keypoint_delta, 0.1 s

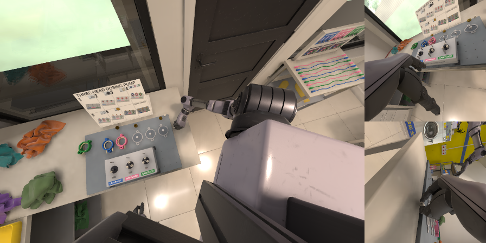R -54 911 258, -68 71 -19, 9 -17 -98, 1, tips 14 35 124, 21 57 126, 5 44 67, -11 40 59, -27 37 54. L -164 709 -249, 0 100 0, 78 0 -63, 96, tips 15 12 123, 26 -105 124, 5 -106 125, -16 -106 122, -40 -102 103. Base. Camera 1732, 0 95 31, 100 0 0

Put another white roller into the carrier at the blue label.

R496482494505504496504505504t502504499i499494498m500500498r500501499l500501498 L500500500 B500500500
